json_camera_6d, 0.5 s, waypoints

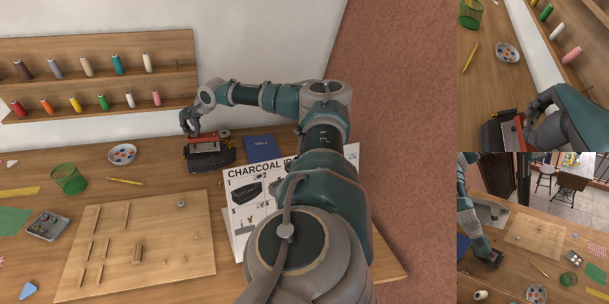R -135 -72 817, 1 71 71, -81 -40 42, 17, tips 15 30 124, 23 61 125, 6 65 125, -10 43 56, -22 42 51. Base. Head -60 45. Camera 704, 0 -71 -71
{"arm": {"position": [-0.135, -0.072, 0.817], "rotation": [-0.581, 0.582, -0.569, -0.814, -0.403, 0.418], "gripper": 0.017, "thumb": [0.015, 0.030, 0.124], "index": [0.023, 0.061, 0.125], "middle": [0.006, 0.065, 0.125], "ring": [-0.010, 0.043, 0.056], "little": [-0.022, 0.042, 0.051]}, "base": [0.000, 0.000, 0.000], "head": [-1.039, 0.779]}

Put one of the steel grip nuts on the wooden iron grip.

{"arm": {"position": [-0.134, -0.073, 0.818], "rotation": [-0.935, 0.265, -0.236, -0.353, -0.653, 0.670], "gripper": 0.002, "thumb": [0.017, 0.043, 0.120], "index": [0.022, 0.053, 0.123], "middle": [0.006, 0.057, 0.122], "ring": [-0.010, 0.043, 0.056], "little": [-0.021, 0.041, 0.052]}, "base": [0.000, 0.000, 0.000], "head": [-1.039, 0.780]}
